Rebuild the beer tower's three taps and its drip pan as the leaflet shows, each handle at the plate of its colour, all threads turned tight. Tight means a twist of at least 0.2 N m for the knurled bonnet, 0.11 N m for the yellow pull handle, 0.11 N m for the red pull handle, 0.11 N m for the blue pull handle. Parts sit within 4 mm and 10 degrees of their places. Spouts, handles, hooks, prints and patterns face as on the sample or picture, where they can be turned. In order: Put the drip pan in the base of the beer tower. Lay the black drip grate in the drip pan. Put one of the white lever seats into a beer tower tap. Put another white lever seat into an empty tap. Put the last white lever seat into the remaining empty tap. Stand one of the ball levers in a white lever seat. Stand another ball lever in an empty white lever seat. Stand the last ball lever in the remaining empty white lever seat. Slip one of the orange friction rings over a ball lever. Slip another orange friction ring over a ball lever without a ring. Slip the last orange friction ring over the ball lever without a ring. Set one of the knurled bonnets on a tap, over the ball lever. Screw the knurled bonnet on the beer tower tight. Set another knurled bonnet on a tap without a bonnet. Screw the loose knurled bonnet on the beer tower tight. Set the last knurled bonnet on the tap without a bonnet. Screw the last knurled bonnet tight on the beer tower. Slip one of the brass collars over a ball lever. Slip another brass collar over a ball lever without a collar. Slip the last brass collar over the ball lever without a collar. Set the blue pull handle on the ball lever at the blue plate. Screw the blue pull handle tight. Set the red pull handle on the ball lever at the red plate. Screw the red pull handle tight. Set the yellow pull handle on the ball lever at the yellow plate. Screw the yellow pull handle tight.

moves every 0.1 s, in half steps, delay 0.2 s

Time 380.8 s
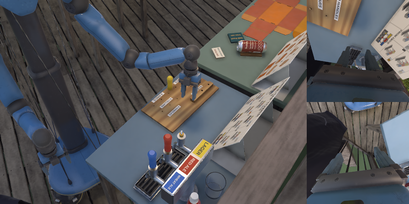C549 R390798415500600500584500554094e340761474 L540776497497595470591490460045e469746535

L473536593494456508500
L473534595497458507500
L473534595498460505500
L473532595497462503500
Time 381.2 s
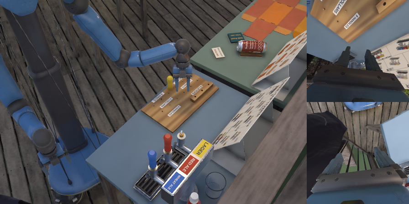C549 R390798415500600500584500554094e340761474 L535784515502594465600495492045e457754546

L471532594497466503500
L471530594497470501500
L473530593497472501500
L473528589496476498500
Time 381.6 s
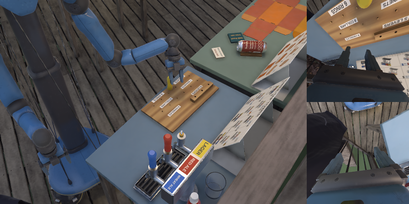C549 R390798415500600500584500554094e340761474 L529791536510592463597499523045e446759553

L478526569498484499500
L486520546500492500500
L494510524
L499502508
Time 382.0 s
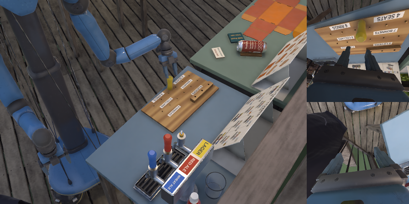C549 R390798415500600500584500554094e340761474 L523798557517591463591500542045e437762557

hold
hold
hold
hold
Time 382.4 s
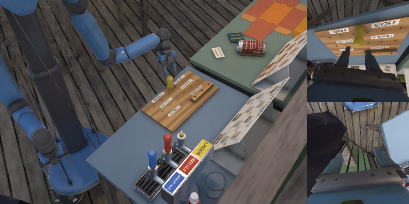C549 R390798415500600500584500554094e340761474 L522800560518591463590500543045e437762558

L501548498
L501590498
L499582497
L498550499
L498524499
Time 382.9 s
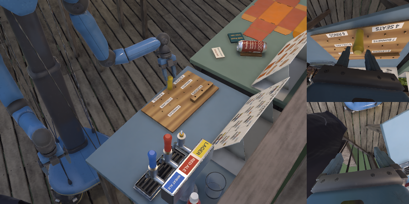C549 R390798415500600500584500554094e340761474 L522809560517591463590500543045e436762557

hold
hold
L499498502500500500460
L500500500500500500460
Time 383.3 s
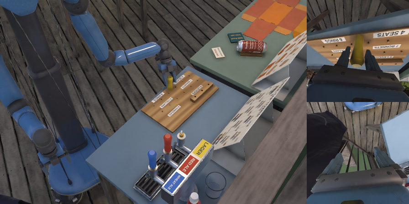C549 R390798415500600500584500554094e340761474 L522816560517591463590500543045e436762557

L500500500500500500460
hold
L500498500500500500461
hold
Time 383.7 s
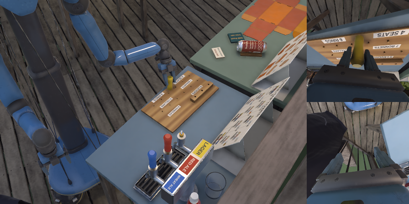C549 R390798415500600500584500554094e340761474 L522816560517591463590500543037e435762557

L500496500
L500480500
L499458497
L500438480
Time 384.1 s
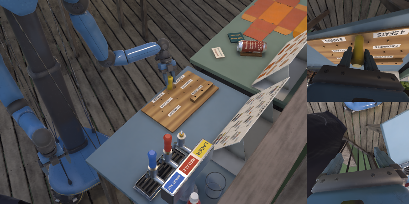C549 R390798415500600500584500554094e340761474 L522815560517591463590500543037e436762557

L500426461
L502428437
L504434418
L504440408
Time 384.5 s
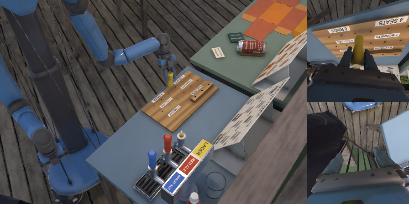C549 R390798415500600500584500554094e340761474 L522802554518592464590500544037e435762556

L505444406
L505448406
L505450406
L506450404
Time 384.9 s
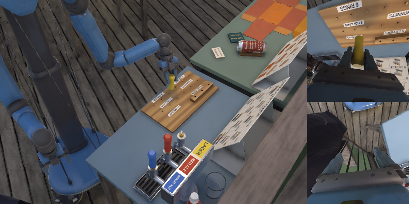C549 R390798415500600500584500554094e340761474 L523789534518592464590500543037e437762552

L506450404
L506450404
L506452404
L506452404
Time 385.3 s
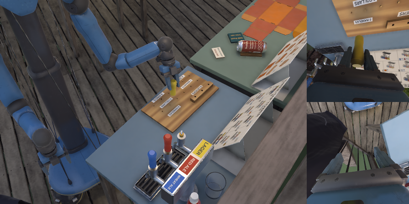C549 R390798415500600500584500554094e340761474 L524778513518592464590500543037e443760547

L506452404
L506450404
L506450404
L506450404
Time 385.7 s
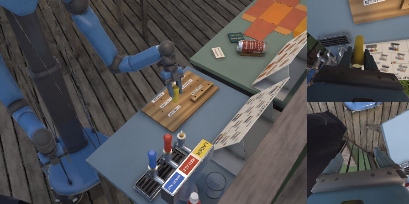C549 R390798415500600500584500554094e340761474 L525767491517591463590500543037e451757538

L506450404
L506450404
L506450404
L506448404
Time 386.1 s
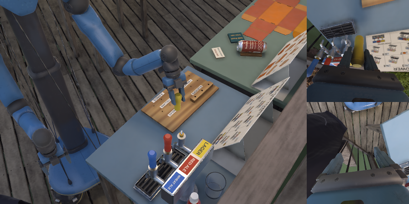C549 R390798415500600500584500554094e340761474 L527756470517591464590500543037e459750526

L505448406
L504450408
L504452412
L503460429
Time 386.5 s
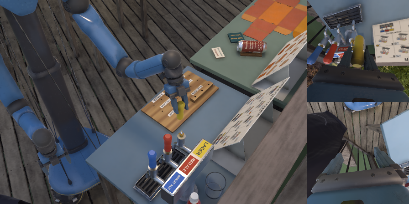C549 R390798415500600500584500554094e340761474 L528747451517591463590500543037e466739512

L502472452
L502486477
L501494494
hold
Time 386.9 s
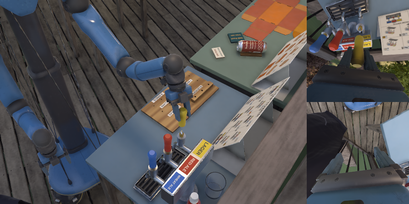C549 R390798415500600500584500554094e340761474 L529738434517591463590500543037e469729502

hold
hold
hold
hold
L500502500
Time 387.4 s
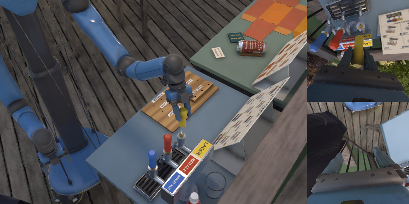C549 R390798415500600500584500554094e340761474 L529738434517591463590500543037e470728501

hold
hold
hold
L498518504
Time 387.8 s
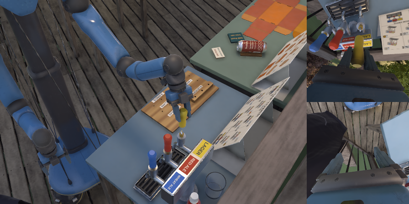C549 R390798415500600500584500554094e340761474 L529738434517591463590500543037e469728501

L498538504
L499546502
L499544502
L499534502
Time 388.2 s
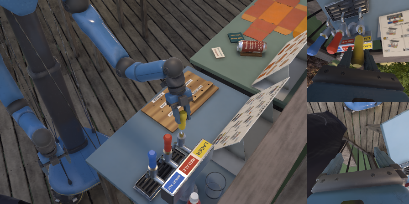C549 R390798415500600500584500554094e340761474 L529744435517591463590500543037e468730502

L500520500
L500512500
L498508499
L498504499
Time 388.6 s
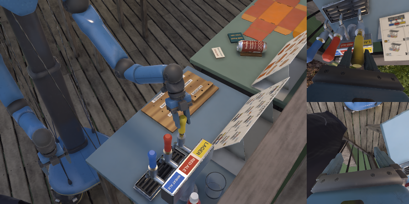C549 R390798415500600500584500554094e340761474 L529750435517591463590500543037e466733504

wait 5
L499498502
hold
hold
hold
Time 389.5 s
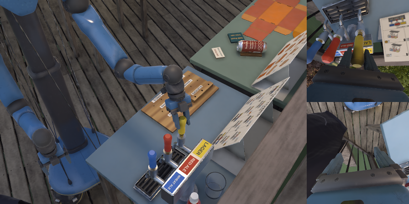C549 R390798415500600500584500554094e340761474 L529751435517591463590500543037e466734505

L500504500
L500510500
L500514500
L500512500500500500510
L499506502500500500504
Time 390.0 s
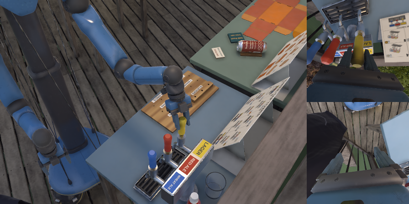C549 R390798415500600500584500554094e340761474 L529753435517591463590500543037e466734505

L499502502
hold
L500500500504500502500
L499502502515500507500
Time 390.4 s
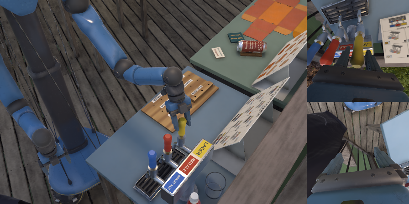C549 R390798415500600500584500554094e340761474 L529754435518591463590500543047e465735505

L498502504526500511500
L498500504531500514500
L498500504535500516500
L498500505535500516500
